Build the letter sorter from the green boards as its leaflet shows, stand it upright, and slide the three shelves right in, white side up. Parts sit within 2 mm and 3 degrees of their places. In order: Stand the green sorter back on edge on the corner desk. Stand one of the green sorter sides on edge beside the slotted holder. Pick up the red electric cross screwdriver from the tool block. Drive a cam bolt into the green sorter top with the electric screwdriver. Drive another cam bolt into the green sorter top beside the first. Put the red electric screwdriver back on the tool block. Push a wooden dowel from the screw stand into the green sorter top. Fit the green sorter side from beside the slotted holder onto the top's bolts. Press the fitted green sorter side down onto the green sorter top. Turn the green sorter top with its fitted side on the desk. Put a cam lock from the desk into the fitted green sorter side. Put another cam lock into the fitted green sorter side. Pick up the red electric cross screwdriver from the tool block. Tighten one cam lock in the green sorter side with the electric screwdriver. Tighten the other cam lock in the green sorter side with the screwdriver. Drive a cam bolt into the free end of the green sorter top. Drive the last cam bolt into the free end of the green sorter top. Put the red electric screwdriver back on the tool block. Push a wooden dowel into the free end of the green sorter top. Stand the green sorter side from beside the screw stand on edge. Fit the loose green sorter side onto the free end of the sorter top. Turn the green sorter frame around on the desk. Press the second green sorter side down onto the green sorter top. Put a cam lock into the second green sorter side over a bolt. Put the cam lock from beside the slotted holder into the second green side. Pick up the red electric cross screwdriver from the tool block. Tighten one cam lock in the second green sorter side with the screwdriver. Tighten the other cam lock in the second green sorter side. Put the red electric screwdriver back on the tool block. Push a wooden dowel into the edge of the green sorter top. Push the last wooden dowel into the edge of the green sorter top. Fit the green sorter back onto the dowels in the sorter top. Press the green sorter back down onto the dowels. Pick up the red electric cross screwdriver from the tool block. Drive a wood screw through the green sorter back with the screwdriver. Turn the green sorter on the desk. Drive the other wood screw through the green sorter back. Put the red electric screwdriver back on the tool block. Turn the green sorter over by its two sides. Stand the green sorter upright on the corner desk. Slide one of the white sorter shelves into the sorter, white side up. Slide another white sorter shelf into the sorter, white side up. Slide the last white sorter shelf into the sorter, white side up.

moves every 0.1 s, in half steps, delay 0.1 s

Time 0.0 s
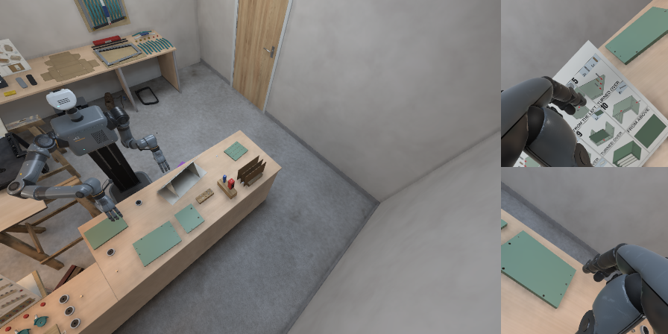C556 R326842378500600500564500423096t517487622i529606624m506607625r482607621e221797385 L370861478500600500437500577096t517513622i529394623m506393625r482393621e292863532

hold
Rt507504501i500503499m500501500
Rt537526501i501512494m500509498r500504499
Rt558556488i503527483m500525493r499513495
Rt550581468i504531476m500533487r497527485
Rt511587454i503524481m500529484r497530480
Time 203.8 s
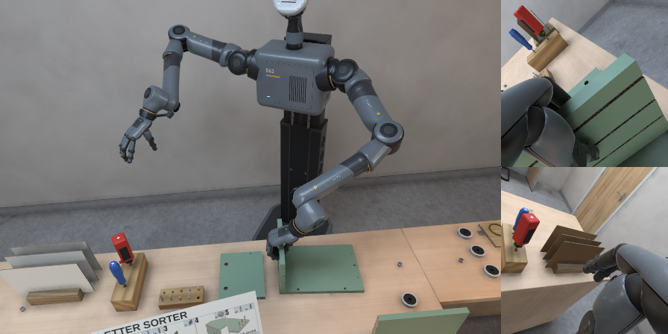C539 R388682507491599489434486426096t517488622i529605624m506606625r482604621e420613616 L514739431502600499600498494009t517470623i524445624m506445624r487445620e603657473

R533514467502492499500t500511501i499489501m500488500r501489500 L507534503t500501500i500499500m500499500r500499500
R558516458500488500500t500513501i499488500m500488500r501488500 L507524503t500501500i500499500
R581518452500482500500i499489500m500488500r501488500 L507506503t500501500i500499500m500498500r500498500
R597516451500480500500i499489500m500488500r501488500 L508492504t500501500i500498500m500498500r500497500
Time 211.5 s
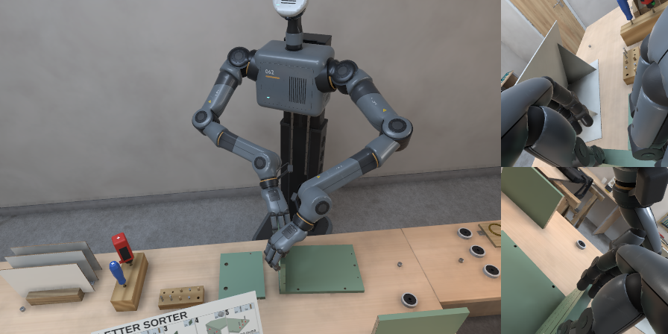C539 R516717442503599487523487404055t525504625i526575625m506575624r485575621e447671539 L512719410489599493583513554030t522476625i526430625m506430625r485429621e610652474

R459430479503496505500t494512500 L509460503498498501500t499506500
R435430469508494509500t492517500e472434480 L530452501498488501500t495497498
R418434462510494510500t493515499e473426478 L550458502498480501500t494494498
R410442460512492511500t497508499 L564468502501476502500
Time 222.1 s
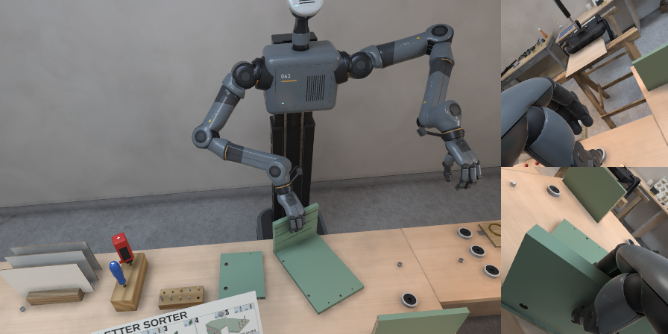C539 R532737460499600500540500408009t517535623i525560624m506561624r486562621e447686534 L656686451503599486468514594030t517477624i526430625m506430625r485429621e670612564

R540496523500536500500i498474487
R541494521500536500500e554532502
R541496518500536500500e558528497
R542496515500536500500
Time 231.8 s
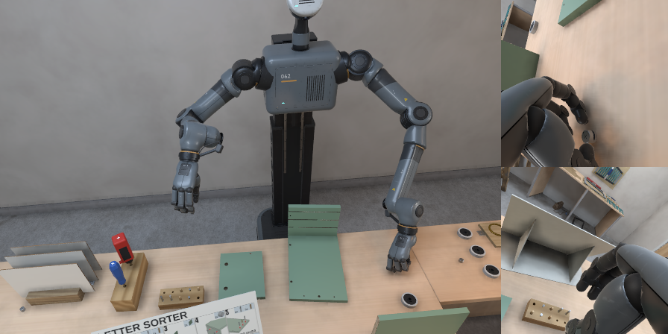C539 R447683436497599487479486403037t517520624i526573625m506573625r485573621e430674548 L624766429532593483569490572013t518474608i526433609m506456575r487460567e648667523

L498494504
hold
hold
hold
R498512482506508505500 Lt500495500i500505500
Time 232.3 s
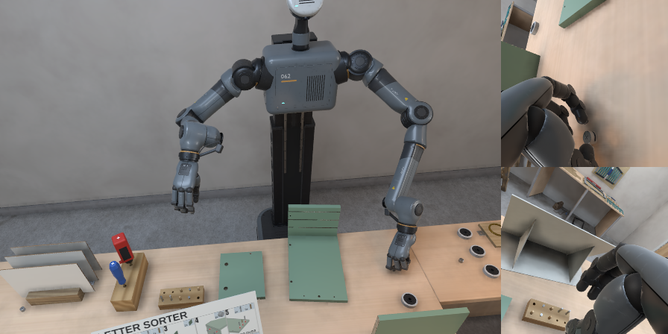C539 R447683436497599487479486403037t517520624i526573625m506573625r485573621e430674548 L623765429532593483569490572013t518474608i526433609m506456575r487460567e649667523

R497526463513516513500
R503542444520524523500 Li500505500
R518554434523528533500 Li500505500
R553556442516520545500 Li500505500
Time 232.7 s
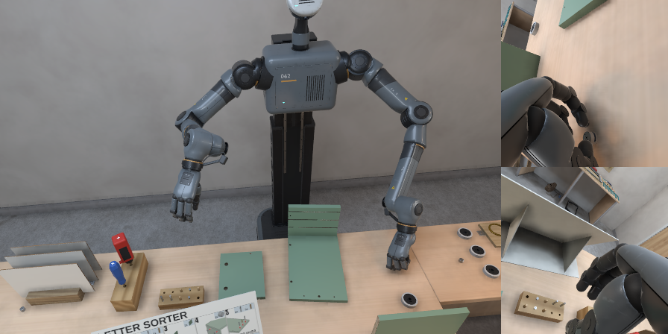C539 R446688430487599497469493405037t517520624i526573625m506573625r485573621e432672536 L623765429532593483569490572006t518470608i525438609m506456575r487460567e649667523

R588554462508508550500 Lt500499500i500505500
R608550492498492550500 Lt500498500i500505500
R609546518489476548500 Lt500496500i500505500
R588548537486464546500 Lt500499499i500501499m500500499
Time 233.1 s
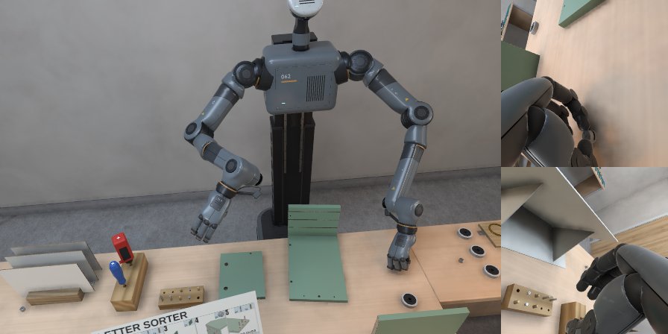C539 R464701422449586503468484406037t517520624i526573625m506573625r485573621e446675519 L623766429532593483569490572002t517468608i525444610m506456575r487460567e649667523

R559552547484458540500 Lt501497498i500503497m500500498r500499498
R524558554484452533500e452494557 Lm500500497r500500497
R492558559486450529500e430472572 Lt501494498i500506498m500500497r500500497
R454556568489452520500e416446589 L498492501t501493498i500506498m500500497r500500497
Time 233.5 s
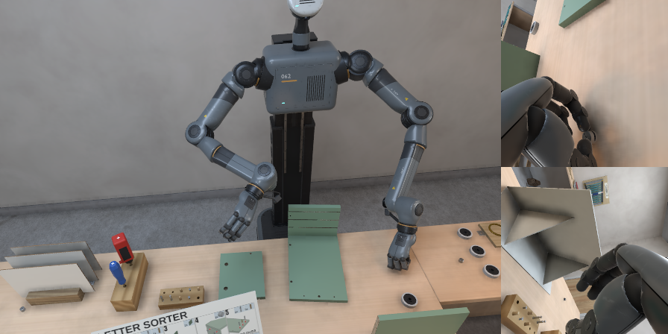C539 R474712431430566472507468406037t517520624i526573625m506573625r485573621e437674530 L623766429532593483569490572002t517468608i525444609m506456573r487460565e649667523

R426548572493454507500e411418597 L498488501i499507497m500500497r500500497
R414524576501464487500e415382592 L500484500t501492497m500500497r500500497
R418496578513474469500 L502484499t501491496i499508495m500500497r500500497
R447462568521488456500 L502480499t502491496m500500497r500500497
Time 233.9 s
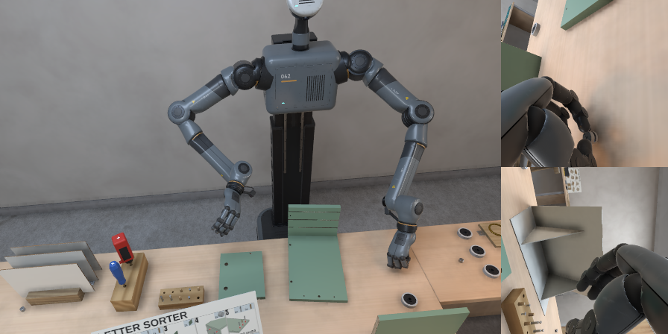C539 R461719444439562451533464413037t517520624i526573625m506573625r485573621e423659545 L623764429532593483569490572001t517468608i525445610m506456570r487460561e650666524

R480438560527500448500 L500476500
R509424549530508445500 L502466499m500500497r500499498
R528422544530512448500 L503458501
R537422540529514451500 L502456499
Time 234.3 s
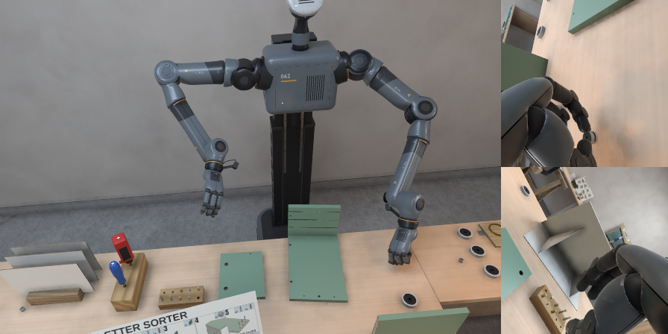C539 R456707459472590466522471407037t517520624i526573625m506573625r485573621e420611553 L623757429532593483569490572001t517468608i525445609m506456566r487459558e653661525

R538428537529512454500 L500460500m500499498r500499499
R531442527521510464500 L500468500
R520460518515508475500 L500478500
R510480508 L498490501
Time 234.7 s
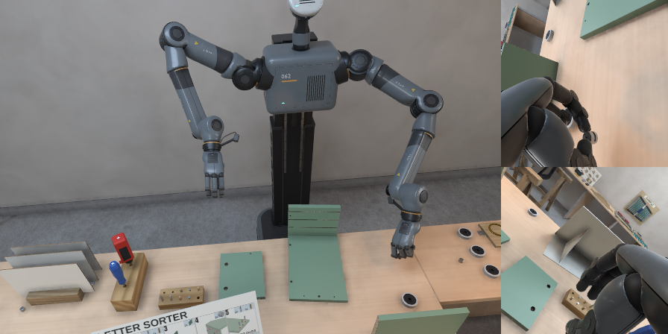C539 R464694467498599484507484402037t517520624i526573625m506573625r485573621e431590556 L623749429532593483569490572002t517468608i525445609m506455563r487458557e656656525

hold
R500500500502500499500
R500500500
hold
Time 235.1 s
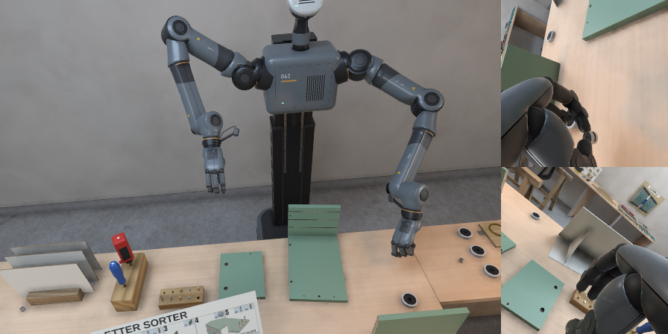C539 R465693468501599486506486401037t517520624i526573625m506573625r485573621e432588556 L623748429532593483569490572002t517468608i525445609m506455563r487458557e656656525

hold
B500500497
B500500492
B500500485
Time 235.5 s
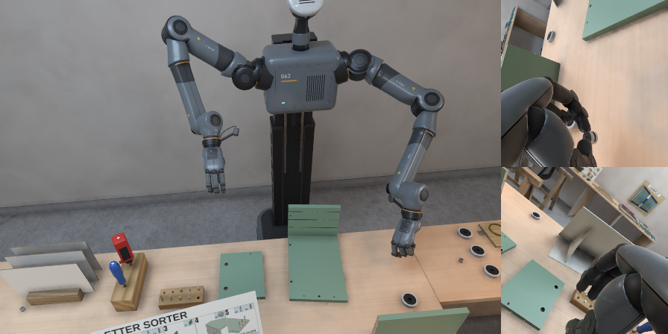C539 R465693468501599486506486401037t517520624i526573625m506573625r485573621e432588557 L623748429532593483569490572002t517468608i525445609m506455563r487458557e656656525

B500500478
R498500501 L497498499 B500500472
B500500467
R498500501 B500500462
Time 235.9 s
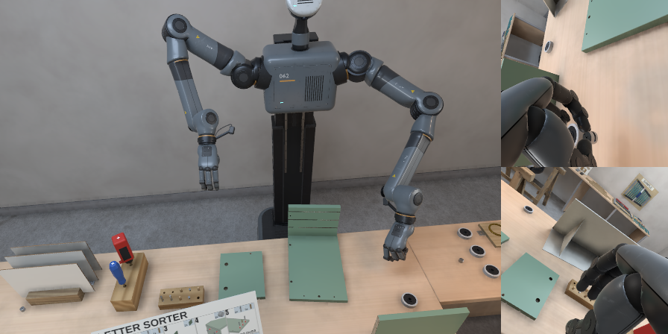C539 R458693473500599486500486401037t517520624i526573625m506573625r485573621e431588563 L614748425531593481573490567002t517468608i525445609m506455563r487458557e652656518

B500500457
B500500452
L497500499 B500500447
R498500501 B500500443
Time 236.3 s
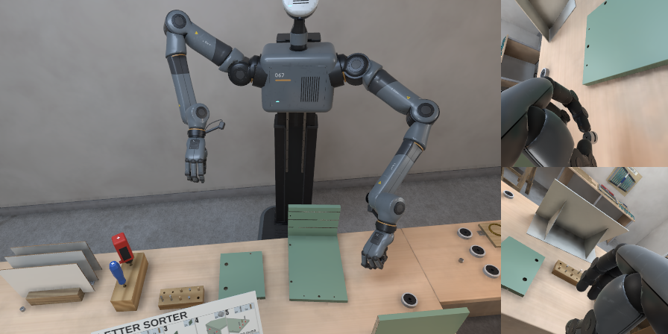C539 R444693485498599486487486402037t517520624i526573625m506573625r485573621e429588578 L592748417528593477581490557002t517468608i525445609m506455563r487458557e643656505

B500500439
B500500434
B500500431
B500500427
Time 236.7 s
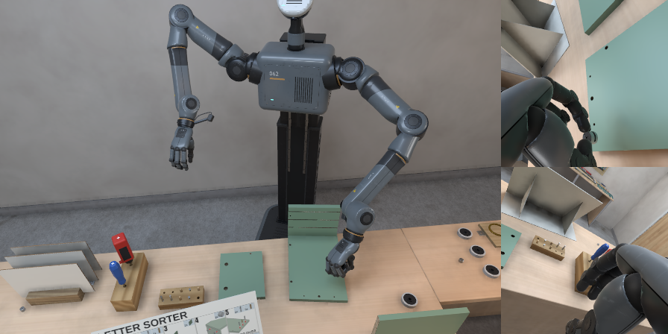C539 R426693508495599487466486407037t517520624i526573625m506573625r485573621e431588606 L556748410523593472591490539002t517468608i525445609m506455563r487458557e622656483

B500500424
R499498503 B500500420
B500500419
L498498501 B500500418
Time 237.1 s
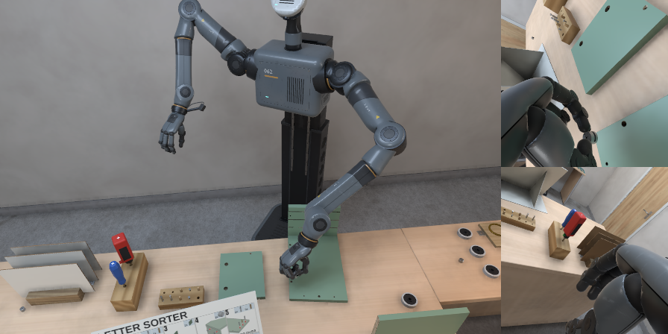C539 R412692538492599489446486417037t517520624i526573625m506573625r485573621e440588632 L515748412515593467598490517002t517468608i525445609m506455563r487458557e596656467

R501500502500502500500 B500500417
B500500414
B500500414
R500500500 B500500414
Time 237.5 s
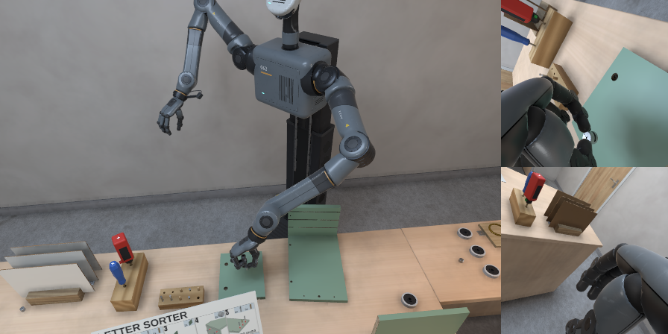C539 R405692573490599491426486434037t517520624i526573625m506573625r485573621e456588656 L473748425507593465599490491002t517468608i525445609m506455563r487458557e565656458

B500500415
B500500415
B500500417
B500500418
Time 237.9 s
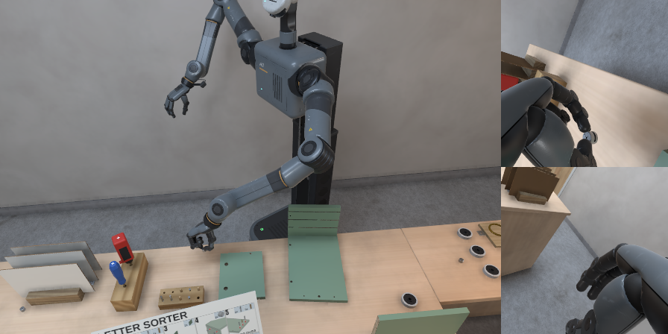C539 R407693608488599494412486455037t517520624i526573625m506573625r485573621e478588676 L435748448497593464594490466002t517468608i525445609m506455563r487458557e532656457

B500500420
B500500423
L502500499501500502500 B500500427
B500500430
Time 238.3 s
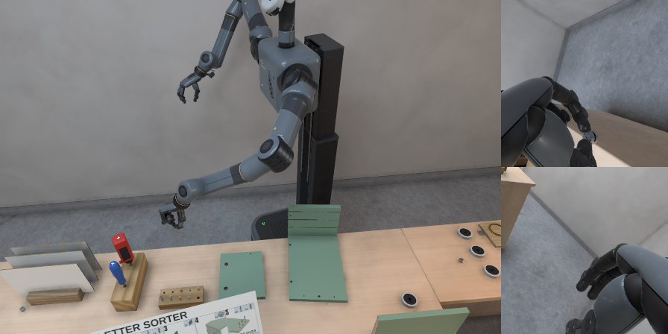C539 R417693640487599497403486478037t517520624i526573625m506573625r485573621e501588689 L406748478489593466583490445002t517468608i525445609m506455563r487458557e504656463

B500500433
B500500437
B500500442
R499500498 B500500447
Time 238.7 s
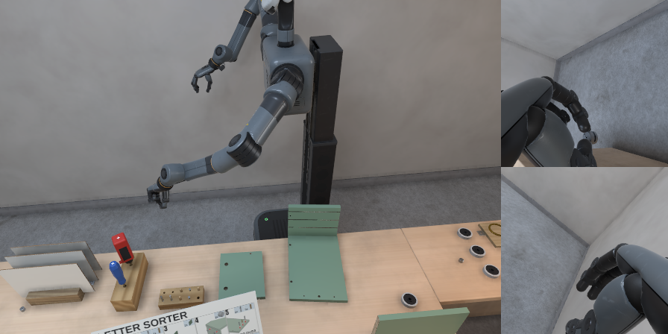C539 R430693662486599499401486495037t517520624i526573625m506573625r485573621e518588694 L390748504482593469572490431002t517468608i525445609m506455563r487458557e486656470

B500500452
B500500457
L501500497 B500500462
B500500467
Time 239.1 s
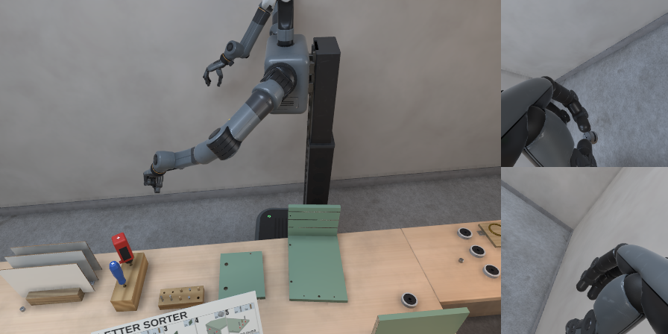C539 R443693678486599501401486510037t517520624i526573625m506573625r485573621e535588696 L380748528478593472561490421002t517468608i525445609m506455563r487458557e470656480

R502500499500498500500 B500500473
L502500499 B500500479
R499498498 B500500485
L501500497 B500500491
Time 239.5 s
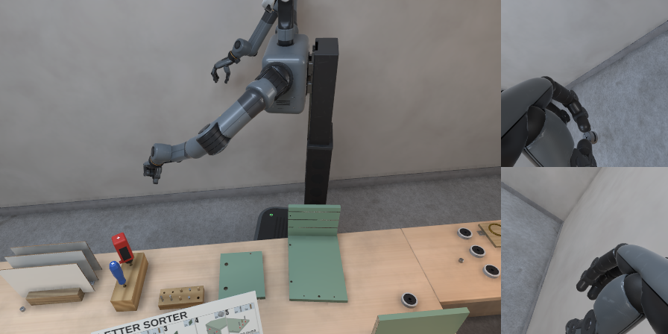C539 R452693687486599502403486519037t517520624i526573625m506573625r485573621e546588697 L376748543475593474553490416002t517468608i525445609m506455563r487458557e460656487

R499500498
B495500507
B487500520
R503498498 L502498496 B478499536
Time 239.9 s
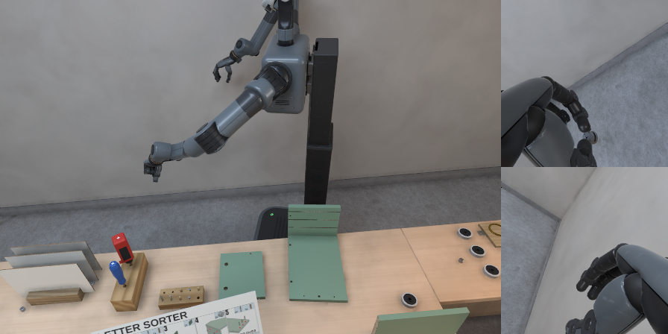C539 R452693686487599502403487519037t517520624i526573625m506573625r485573621e547589696 L377748542476593474553490416002t517468608i525445609m506455563r487458557e464656486

R505496494 L507496493t503491496r500499500 B470498549
L507496493 B463498558
B458497564
R503498501 B454497569
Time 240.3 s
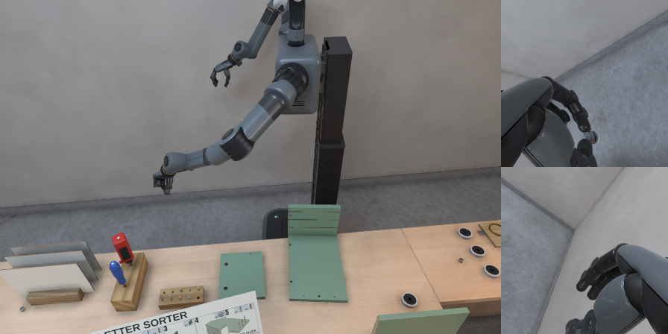C539 R452693668486599500401486503037t517520624i526573625m506573625r485573621e542589694 L399748514480593471565490425002t518468608i525445609m506455563r486457557e498656471

L501498502 B453497572
R501500502 B453497571
B455497569
B458497563
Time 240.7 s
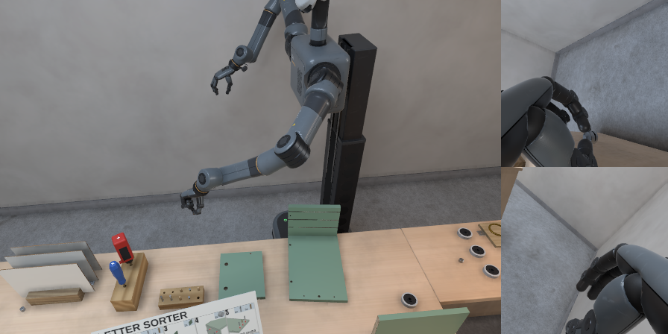C539 R456693644487599497403486481037t517520624i526573625m506573625r485573621e538589689 L439748482487593467580491441002t518468608i525445609m506455563r486457557e544656462

B464498553
B472499541
R495502503 L495500503 B480499528
B489499516
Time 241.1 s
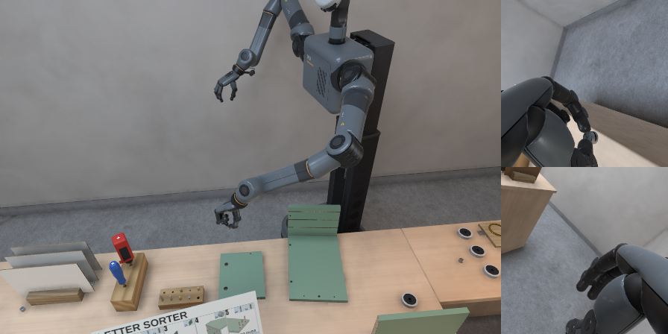C539 R462692628487599495407486466037t517520624i526573625m506573625r485573621e537589685 L471748466492593465589491454002t518468608i525445609m506455563r486457557e573656462

R495502503 L492504503499500498500
hold
L497502499
hold
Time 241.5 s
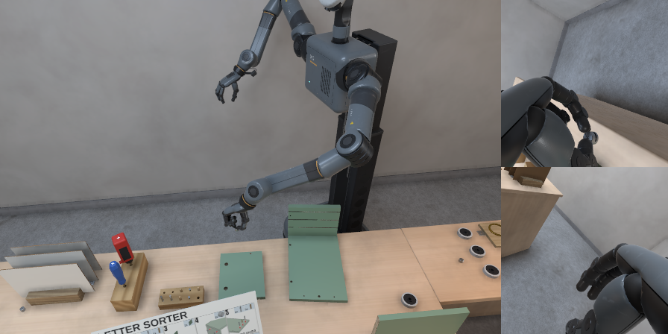C539 R463692627487599495407486465037t517520624i526573625m506573625r485573621e537588685 L473748465493593465589490456002t518468608i525445609m506455563r486457557e575656462

hold
L503498501
hold
hold
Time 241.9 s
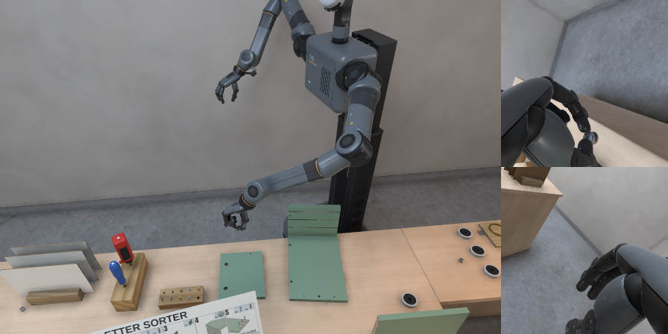C539 R463692627487599495407486465037t517520624i526573625m506573625r485573621e537588685 L473748465493593465589490456002t518468608i525445609m506455563r486457557e575656462

hold
hold
L513490513495506493500 B500500500
L528480527489514483500
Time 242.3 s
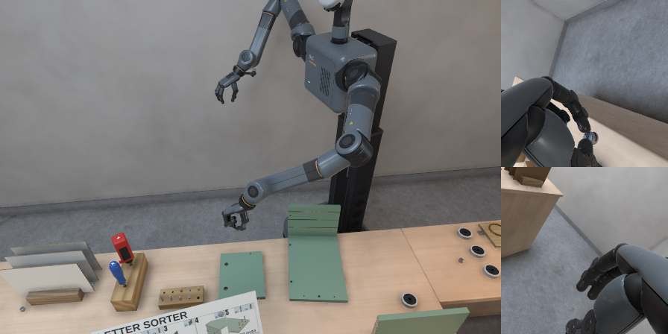C539 R462692627487599495407486465037t517520624i526573625m506573625r485573621e537588685 L473748464493593465589490456002t518468608i525445609m506455563r486457557e575656462

L544468543484524472500
L560464556478530464500
L568468557476536461500
L572480552476540458500
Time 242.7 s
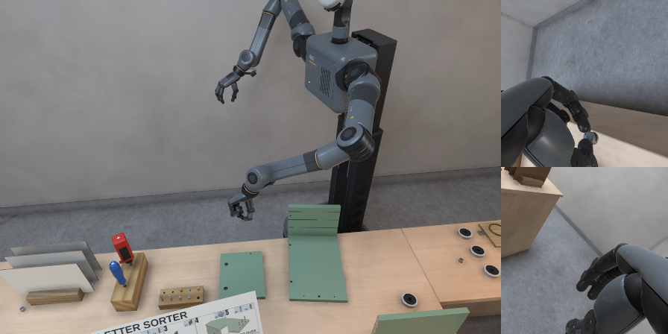C539 R462692627487599495407486465037t517520624i526573625m506573625r485573621e537588685 L483742473503589454577469445002t518468608i525445609m506455563r486457557e574648459

L575494546476540458500
L576508540476540458500
L576518533476542458500
L574520527476542458500e466500514
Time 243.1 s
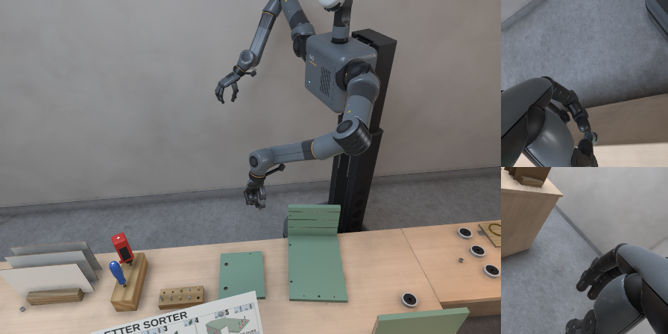C539 R463692627487599495407486465037t517520624i526573625m506573625r485573621e537588685 L499740482511576436544439434002t518468608i525445609m506455563r486457557e570643460

L572518521476542461500
L569512516476544461500
L566506508477544460500
L562500502477542460500
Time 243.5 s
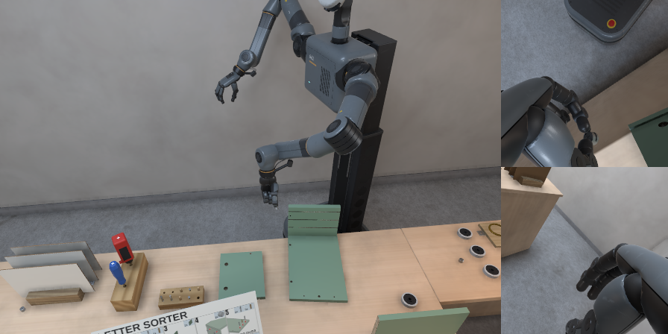C539 R462692627487599495407486465037t517520624i526573625m506573625r485573621e537588685 L517743487507558419496419441002t518468608i525445609m506455563r486457557e563644463

L557498498477540460500
L552500494477540460500
L548510489477542460500
L544522487476540461500
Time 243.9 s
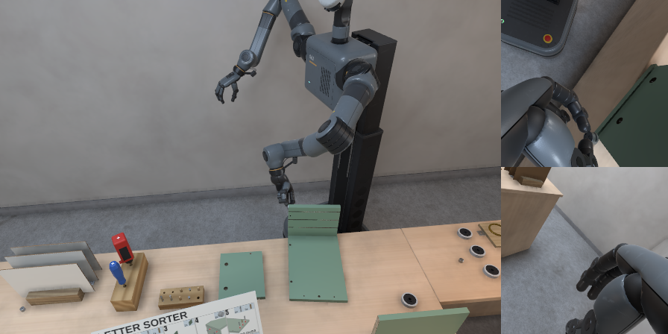C539 R462692627487599495407486465037t517520624i526573625m506573625r485573621e537588685 L527742486497545411460418460002t518468609i525445609m506455563r486457557e558646466

L539536486475540459500
L535546484475540459500
L528554481476536461500
L522556483476532465500
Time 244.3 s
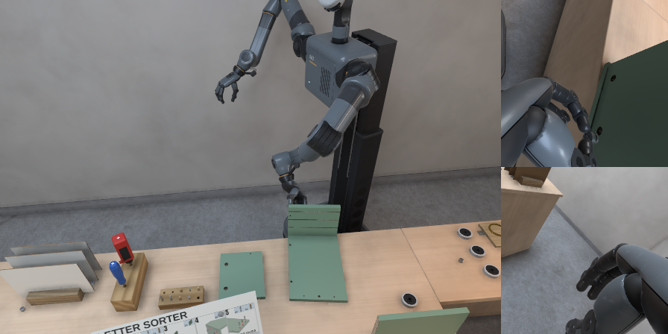C539 R462692627487599495407486465037t517520624i526573625m506573625r485573621e537588685 L536750481478531407425434496002t518468609i525445609m506455563r486457557e550657476

L515546487483524475500
L512530492490516482500e489528530
L507514495496508491500
hold
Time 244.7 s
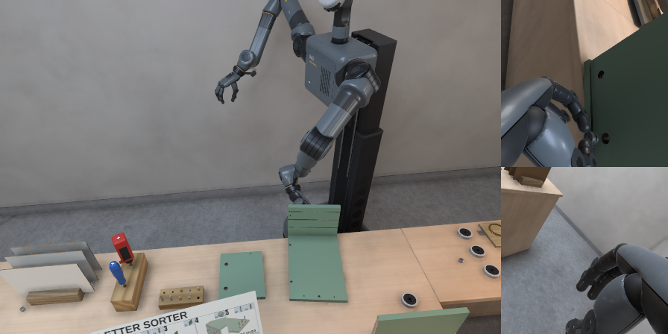C539 R462692627487599495407486465037t517520624i526573625m506573625r485573621e537588685 L539759479468525409416448515002t518468609i525445609m506455563r486457557e548664482

L500500500
hold
L500500500498500501500
L499502496492500503500
L498502494485500503500t501490495i499507496
